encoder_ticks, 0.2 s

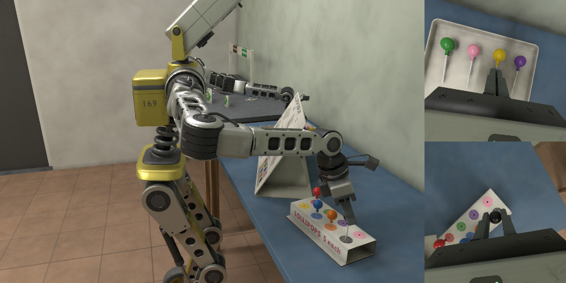R joints 69 84 -78 99 -103 62 -153, 453 -474 118, 36 -6 -93, -16 -99 0, 25. L joints 52 50 -59 72 -127 58 32, 594 395 29, 47 9 -88, 18 -98 0, 2. Torso joints 415. Base. Camera 98 -1196 610, 3 93 -36, 100 -4 -2
2837,3008,1158,3176,877,2756,311,25,2645,2620,1379,2866,606,2713,2407,2,415,0,0,2048

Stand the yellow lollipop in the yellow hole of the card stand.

2812,3000,1145,3167,863,2719,319,21,2678,2622,1386,2897,611,2765,2416,0,415,0,0,2048
